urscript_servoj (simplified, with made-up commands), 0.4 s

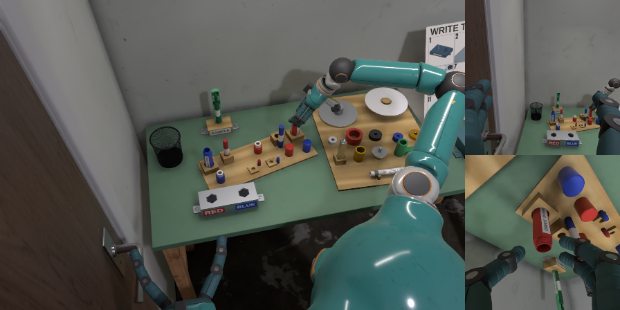R joints 117 110 -85 114 105 -61 -79, 510 -376 111, 45 20 -87, -32 94 5, 43, tips 0 -31 146, 12 29 147, -12 29 147. L joints -15 75 99 134 -55 41 -86, 317 295 428, 77 -63 11, -63 -78 -3, 126, tips 0 75 145, 12 -74 147, -12 -74 147. Torso joints 402. Base. Camera 11 456 1068, 45 -46 -77, -76 -65 -6
right: servoj([2.0392, 1.9279, -1.4882, 1.9865, 1.8253, -1.0649, -1.3758])
right: rq_move(167)
right: set_thumb([0.000, -0.031, 0.146])
right: set_index([0.012, 0.029, 0.147])
right: set_middle([-0.012, 0.029, 0.147])
left: servoj([-0.2583, 1.3027, 1.7289, 2.3394, -0.9592, 0.7177, -1.4944])
left: rq_move(0)
left: set_thumb([0.000, 0.075, 0.145])
left: set_index([0.012, -0.074, 0.147])
left: set_middle([-0.012, -0.074, 0.147])
set_torso([0.402])
set_base([0.000, 0.000, 0.0000])

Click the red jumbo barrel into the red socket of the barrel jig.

right: servoj([1.9888, 1.9298, -1.5145, 2.0139, 1.7895, -0.9919, -1.3694])
right: set_index([0.012, 0.030, 0.147])
right: set_middle([-0.012, 0.030, 0.147])
set_base([0.000, 0.000, -0.0001])
